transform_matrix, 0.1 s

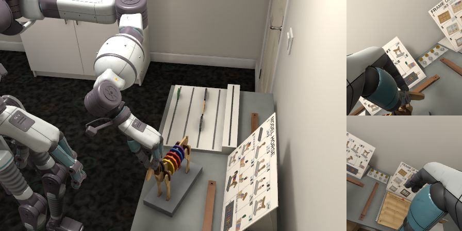R 600 -478 533, 1 0 -100, 100 0 1, 119, tips 21 -14 152, 30 130 154, 6 130 155. L 711 -184 273, 13 -1 -99, -99 0 -13, 0, tips 21 -48 153, 25 -69 155, 9 -56 79. Base. Camera 1032 -919 1152, -24 72 -65, 95 30 -2
right matrix: -0.002 1.000 0.005 0.600 1.000 0.002 0.003 -0.478 0.003 0.005 -1.000 0.533; gripper: 0.119; thumb: 0.021 -0.014 0.152; index: 0.030 0.130 0.154; middle: 0.006 0.130 0.155
left matrix: -0.002 -0.992 0.129 0.711 -1.000 0.001 -0.007 -0.184 0.007 -0.129 -0.992 0.273; gripper: 0.000; thumb: 0.021 -0.048 0.153; index: 0.025 -0.069 0.155; middle: 0.009 -0.056 0.079
base: 0.000 0.000 0.000

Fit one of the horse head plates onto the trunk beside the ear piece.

right matrix: -0.001 1.000 0.005 0.600 1.000 0.001 0.003 -0.478 0.003 0.005 -1.000 0.533
left matrix: -0.002 -0.991 0.130 0.711 -1.000 0.001 -0.002 -0.184 0.002 -0.130 -0.991 0.266; thumb: 0.023 -0.064 0.148; index: 0.027 -0.054 0.149; middle: 0.009 -0.055 0.080
